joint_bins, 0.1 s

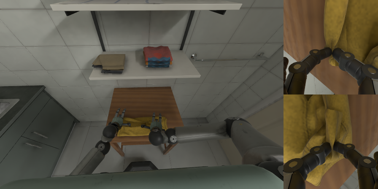R joints 45 40 -102 123 5 -93 105, 425 -125 824, 62 -17 -76, 74 -17 64, 0, tips 0 -7 145, 23 77 145, 0 10 147, -23 79 145. L joints -13 22 -31 117 17 -54 15, 492 139 806, 70 -10 -71, -70 10 -70, 0, tips 0 12 145, 23 -77 145, 0 -6 147, -23 -77 145. Torso joints 783. Base. Head -3 49. Camera 131 -4 1507, 66 -3 -75, -5 -100 0

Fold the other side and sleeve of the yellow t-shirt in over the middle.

129 128 126 128 128 128 130 1 128 128 128 128 128 128 128 128 128 128 128 128 128 128 128 128 128 128 128 0 128 128 128 128 128 128 128 128 128 128 128 128 128 128 128 128 128 128
